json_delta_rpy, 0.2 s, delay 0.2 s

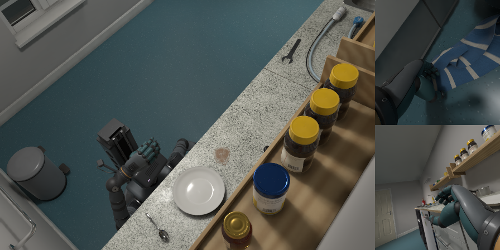R 161 27 994, -22 97 -13, 67 25 70, 45, tips 15 17 124, 21 77 125, 4 77 125, -13 77 122, -27 80 109. L 217 397 16, 1 -1 -100, -82 57 -1, 43, tips 15 -18 125, 21 -77 126, 4 -76 125, -13 -77 121, -27 -78 109. Camera 866 -317 2136, -45 36 -82, 76 64 -14

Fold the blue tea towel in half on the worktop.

{"left": {"position": {"x": 2.9, "y": -1.4, "z": 0.5}, "grip": 0.47}}
